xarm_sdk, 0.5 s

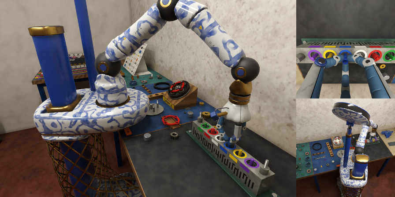R 510 -251 111, -1 0 -100, 18 98 0, 11, tips 0 -14 146, 11 6 146, -12 6 146. Base. Camera 219 -753 509, 1 91 -41, 100 -2 -4
arm.set_servo_cartesian([509.8, -251.2, 110.9, 179.8, -0.5, 169.4])
arm.set_gripper_position(64)
arm.move_thumb(0.0, -14.3, 146.0)
arm.move_index(11.1, 6.2, 145.8)
arm.move_middle(-11.6, 6.0, 145.9)
base.move(0.0, 0.0, 0.0)

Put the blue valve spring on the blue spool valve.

arm.set_servo_cartesian([509.5, -251.3, 99.9, 179.8, -0.5, 169.4])
arm.set_gripper_position(0)
arm.move_thumb(0.0, -8.4, 143.3)
arm.move_index(4.8, 1.7, 142.0)
arm.move_middle(-5.3, 1.4, 142.1)
